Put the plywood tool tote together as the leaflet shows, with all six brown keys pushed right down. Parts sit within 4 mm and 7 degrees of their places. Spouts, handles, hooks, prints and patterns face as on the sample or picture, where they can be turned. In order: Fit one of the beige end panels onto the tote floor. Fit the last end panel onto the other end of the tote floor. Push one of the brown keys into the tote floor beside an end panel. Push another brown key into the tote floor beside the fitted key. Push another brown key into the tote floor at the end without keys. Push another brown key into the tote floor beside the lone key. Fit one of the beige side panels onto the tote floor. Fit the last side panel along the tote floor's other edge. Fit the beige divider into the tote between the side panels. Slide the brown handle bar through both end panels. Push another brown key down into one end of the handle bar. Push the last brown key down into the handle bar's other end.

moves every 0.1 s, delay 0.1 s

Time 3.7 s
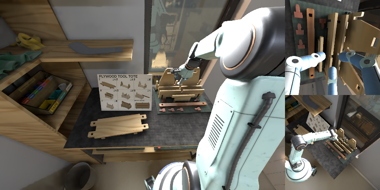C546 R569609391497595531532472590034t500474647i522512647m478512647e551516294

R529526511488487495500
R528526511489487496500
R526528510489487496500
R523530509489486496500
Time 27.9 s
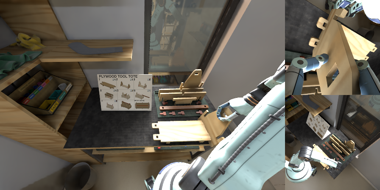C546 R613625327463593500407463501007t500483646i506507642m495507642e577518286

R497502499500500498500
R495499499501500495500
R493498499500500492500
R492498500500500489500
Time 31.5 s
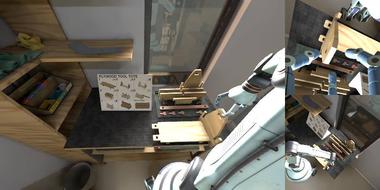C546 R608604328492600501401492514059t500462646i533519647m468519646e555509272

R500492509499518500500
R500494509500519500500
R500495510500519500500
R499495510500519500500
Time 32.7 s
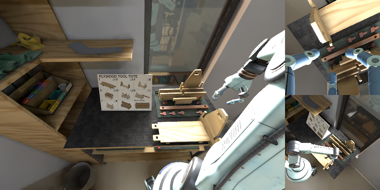C546 R608598343494600506446492584059t500462646i533519647m468519646e557510277

R499499514500519500500
R499499514500519501500
R500498514501518501500
R500498514501518501500
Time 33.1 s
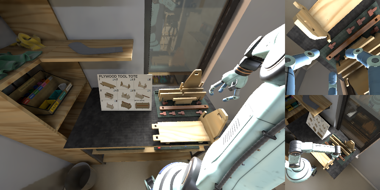C546 R608597349495600507472492596059t500462646i533519647m468519646e558511280

R499499514500519500500
R499499515500519500500
R499499515501518501500
R500499514501519501500
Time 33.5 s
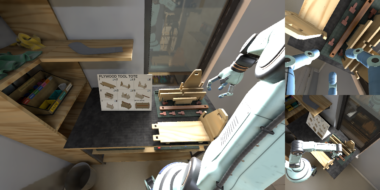C546 R607596355497600509500491600059t500462646i533519647m468519646e559512283

R499499514501519501500
R499499515501519501500
R499499515501519501500
R500499514501519500500
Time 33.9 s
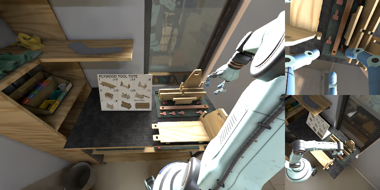C546 R607596362498599511529491595059t500462646i533519647m468519646e561514286

R499499514501519500500
R499499514501517501500
R499500509501511501500
R500500503
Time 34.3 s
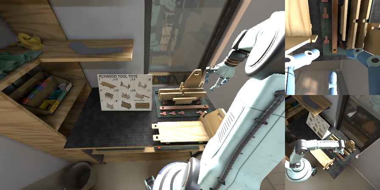C546 R607596367500599512550490586059t500462646i533519647m468519646e561515288

hold
hold
R500499506500508500500
R500499513501516501500
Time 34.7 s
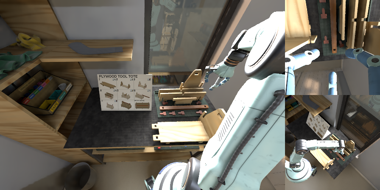C546 R607595368500599512555490583059t500462646i533519647m468519646e561515289

R499500515501518501500
R499500515501518501500
R499499515502519501500
R499499515502519501500
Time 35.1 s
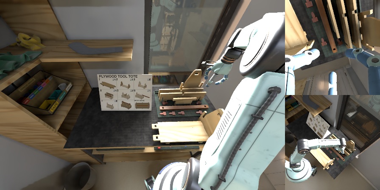C546 R606595375502599514576490565059t500462646i533519647m468519646e562517293

R499499514502519501500
R499499515502519501500
R499499515502519501500
R499500514501518501500
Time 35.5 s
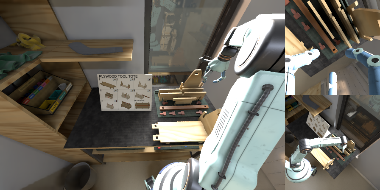C546 R606595381504599515591490540059t500462646i533519647m468519646e563519296

R499499515502519500500
R499500515502519500500
R499499515502519501500
R499499514502519501500
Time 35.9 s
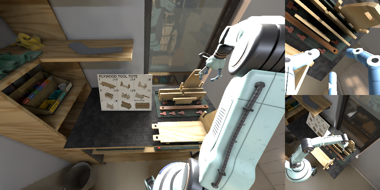C546 R606594388508598516599491509059t500462646i533519647m468519646e563521301

R499500514503519501500
R499500515503519501500
R499500514503518501500
R499500514502518501500
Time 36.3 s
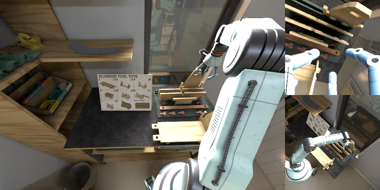C546 R605594395511598517598492481059t500462646i533519647m468519646e564524305

R499499514503519501500
R499500515503519501500
R499500514503518501500
R499500514503519501500
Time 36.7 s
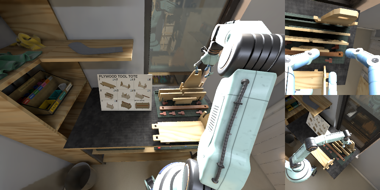C546 R605594400513598517590495457059t500462646i533519647m468519646e564527309

R499500514503519501500
R499501514503518501500
R500501514504518501500
R499501514504518501500
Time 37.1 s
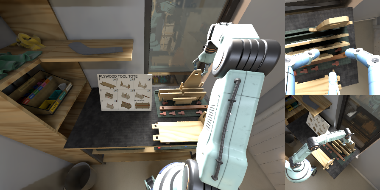C546 R605594406516597517575499434059t500462646i533519647m468519646e565531314

R499501513504519501500
R499501513504519501500
R500501513504518501500
R500502514504518501500
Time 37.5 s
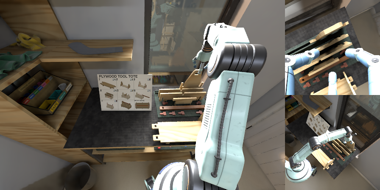C546 R605595412520596518553505415059t500462646i533519647m468519646e565536319

R500503513504518501500
R500504513505518502500
R501503513505519502500
R501503513505519501500
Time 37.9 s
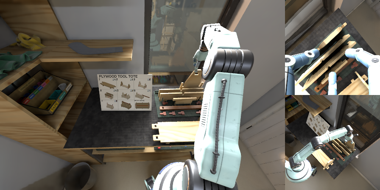C546 R605596418522596518527512405059t500462646i533519647m468519646e566542324

R501506513504517501500
R501507514504515501500
R503509515503510501500
R503509514502506500500
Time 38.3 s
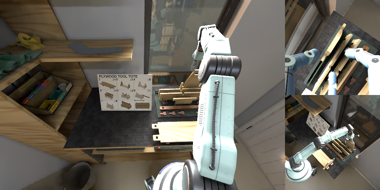C546 R606599423524595518506517402059t500462646i533519647m468519646e567550329

R502507509
hold
hold
hold
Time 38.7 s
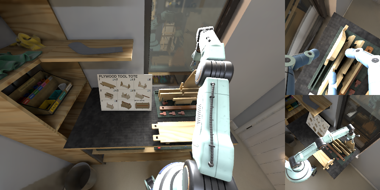C546 R606600426525595518504518402059t500462646i533519647m468519646e567554332

R503507498500500501500
R505516497
R506524498
R507529499
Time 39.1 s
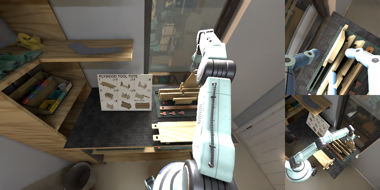C546 R608606425524595518504518402059t500462646i533519647m468519646e568553331

R508531500
R508530501
R507525501
R505520500
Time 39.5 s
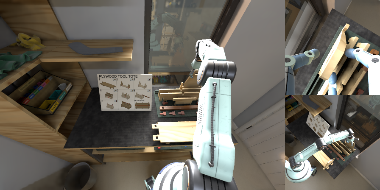C546 R611619425524595518504518402059t500462646i533519647m468519646e569555331

R504515500
R503512500
R502507500
hold
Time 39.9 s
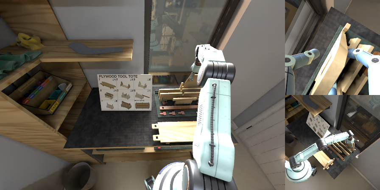C546 R613624425524595518504518402059t500462646i533519647m468519646e570556332

hold
hold
Rt500511501i489494500m510494501
hold
Rt500512500i489494500m510494500
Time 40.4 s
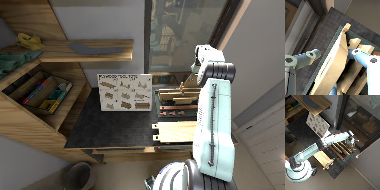C546 R613624425524595518504518402043t500470647i526515647m474515647e570556332

Rt500513499i489493499m512493499
Rt500513500i489494500m511493500
Rt500507498i490494496m510494496
Rt500501500i496498500m504498500
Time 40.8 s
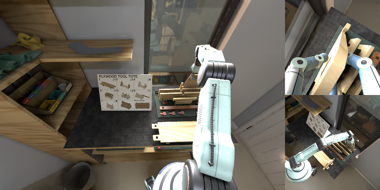C546 R613624425524595518504518402017t500483647i513508646m486509647e570556332

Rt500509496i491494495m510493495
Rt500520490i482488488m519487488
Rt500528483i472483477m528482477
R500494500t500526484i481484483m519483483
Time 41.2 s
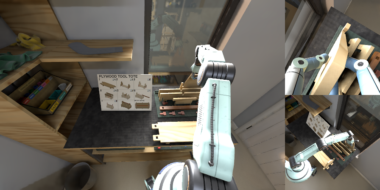C546 R613624425524595518504518402007t500484646i506507643m495507643e570556332

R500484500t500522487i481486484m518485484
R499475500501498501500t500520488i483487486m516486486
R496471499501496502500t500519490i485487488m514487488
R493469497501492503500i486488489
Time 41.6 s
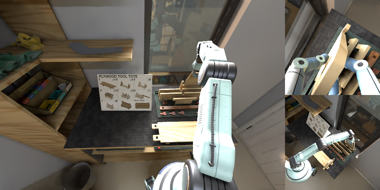C546 R612616425522596519506518402006t500484646i506507643m495507643e570554331

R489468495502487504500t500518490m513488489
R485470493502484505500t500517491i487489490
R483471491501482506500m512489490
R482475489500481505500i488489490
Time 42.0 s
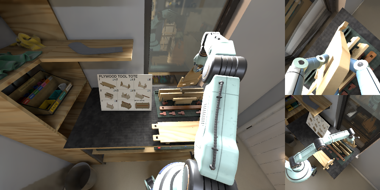C546 R605603422511596525527521406006t500485646i506507643m495507643e570545325

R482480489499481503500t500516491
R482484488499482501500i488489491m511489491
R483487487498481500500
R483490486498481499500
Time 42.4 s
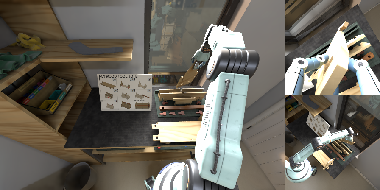C546 R598596417502597525552521417006t500484646i506507643m495507643e567538320

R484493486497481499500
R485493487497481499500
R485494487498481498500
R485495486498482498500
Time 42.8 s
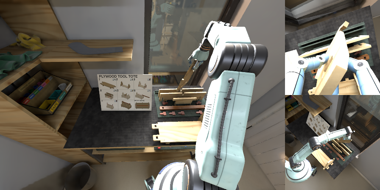C546 R591593411498598522574516435006t500484646i506507643m495507643e564533316

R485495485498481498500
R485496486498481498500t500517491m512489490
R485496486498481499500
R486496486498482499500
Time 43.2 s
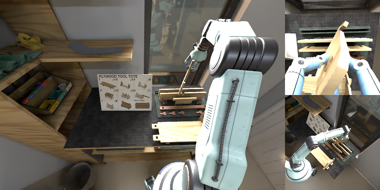C546 R584592405495598518590512458006t500484646i506507643m495507643e561528311

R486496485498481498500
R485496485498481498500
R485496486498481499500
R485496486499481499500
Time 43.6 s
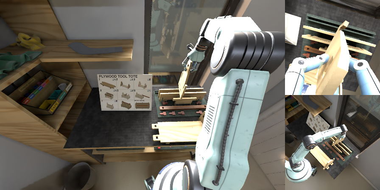C546 R577590398493599513599508489006t500484646i506507643m495507643e558525307

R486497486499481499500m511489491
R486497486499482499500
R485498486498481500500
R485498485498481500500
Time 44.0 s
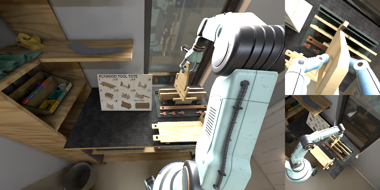C546 R571590393491599510599507513006t500484646i506507643m495507643e555521303

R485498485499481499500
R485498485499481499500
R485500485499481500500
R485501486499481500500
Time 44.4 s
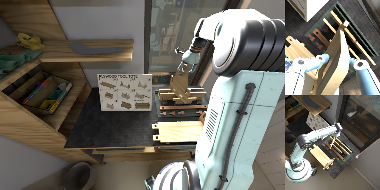C546 R564590385490599506590506544006t500484646i506507643m495507643e552518298

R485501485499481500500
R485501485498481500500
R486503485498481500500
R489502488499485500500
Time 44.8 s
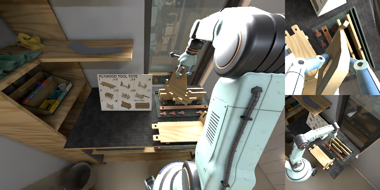C546 R558591380490599502576507565006t500484646i506507643m495507643e550516294

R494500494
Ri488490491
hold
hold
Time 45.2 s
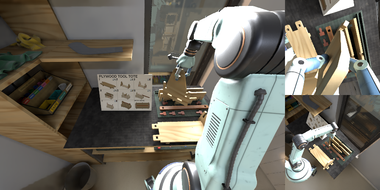C546 R556591378490599501572507569006t500484646i506507643m495507643e549516293

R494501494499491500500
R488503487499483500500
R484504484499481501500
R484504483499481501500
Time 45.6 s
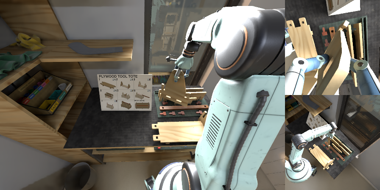C546 R552592374489599498557508582006t500484646i506507643m495507643e548515291

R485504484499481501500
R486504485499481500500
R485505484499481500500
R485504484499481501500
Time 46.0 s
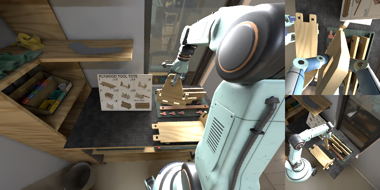C546 R546595367490599494532509594006t500484646i506507643m495507643e546513286

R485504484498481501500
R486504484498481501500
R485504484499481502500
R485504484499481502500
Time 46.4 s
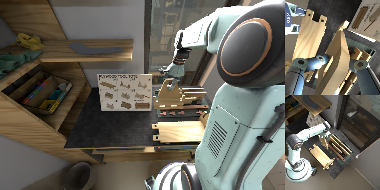C546 R539597360491599490503511599006t500484646i506507643m495507643e544511283

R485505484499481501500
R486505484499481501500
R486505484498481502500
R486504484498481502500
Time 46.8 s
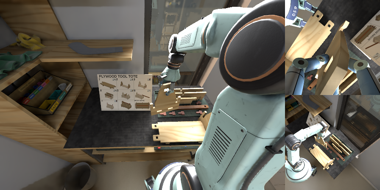C546 R533600353492599486474512596006t500484646i506507643m495507643e543510280

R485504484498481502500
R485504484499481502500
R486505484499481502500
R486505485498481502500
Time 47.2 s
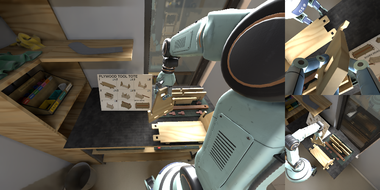C546 R527602346494598482448512584006t500484646i506507643m495507643e541510276

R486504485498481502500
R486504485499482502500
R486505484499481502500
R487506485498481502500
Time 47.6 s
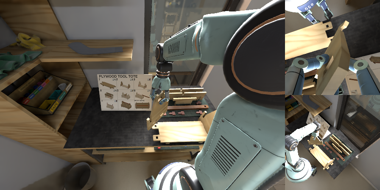C546 R521604339498598479426512566006t500484646i506507643m495507643e541509274

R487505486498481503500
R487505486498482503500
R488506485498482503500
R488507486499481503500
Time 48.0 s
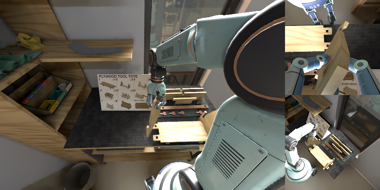C546 R515607332500597476410510542006t500484646i506507643m495507643e540509273

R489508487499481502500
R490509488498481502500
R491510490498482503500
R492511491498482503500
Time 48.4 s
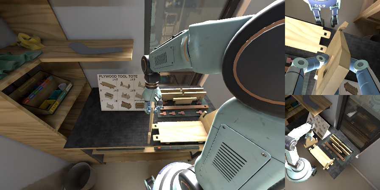C546 R511611327503597475401507515006t500484646i506507643m495507643e539509273

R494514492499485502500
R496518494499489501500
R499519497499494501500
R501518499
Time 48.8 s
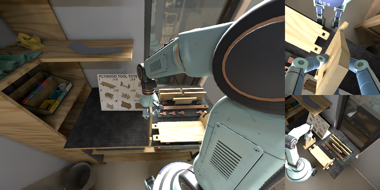C546 R509619325506596474400505497006t500484646i506507643m495507643e537510276

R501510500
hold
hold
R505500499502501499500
